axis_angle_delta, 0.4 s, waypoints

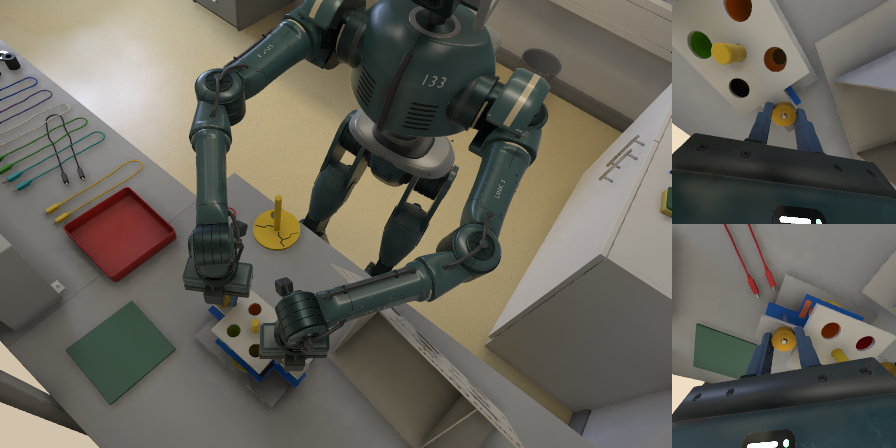R 594 -62 127, 0 0 -100, -48 88 0, 30. L 611 110 129, 1 -2 -100, -60 80 -2, 30. Base. Camera 816 209 941, -52 -20 -83, -54 83 14

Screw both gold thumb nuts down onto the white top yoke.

right position: 0.0 -0.1 0.1; rotation: 0.00 0.00 -1.00 40.3; gripper: 2.3
left position: 0.0 0.0 0.0; rotation: 0.00 -0.03 -1.00 40.0; gripper: 2.3
base: 0.0 0.0 0.0
